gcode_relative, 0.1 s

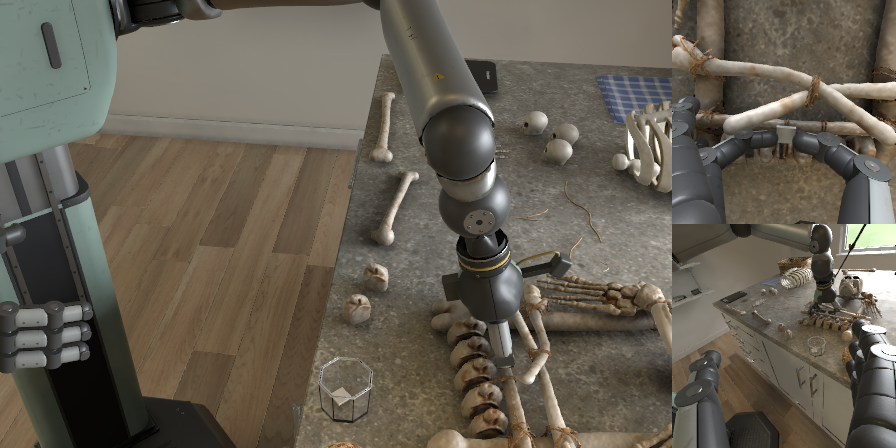R 492 -88 305, -5 97 -24, 99 3 -10, 126, tips 0 -75 145, 23 74 147, 0 74 147, -23 74 147. L 655 384 57, 15 21 -97, 78 -62 -1, 12, tips 0 17 129, 23 -85 141, 0 -13 131, -23 -85 141. Camera 1032 -155 719, -64 48 -60, 60 80 -1

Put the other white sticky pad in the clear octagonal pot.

T2 G91 G1 X-0.5 Y-0.7 Z3.9 A0.0 B0.0 C0.0 S0.0
T2 M100 (index) 0.0 1.8 0.6
T2 M100 (ring) 0.0 1.8 0.6
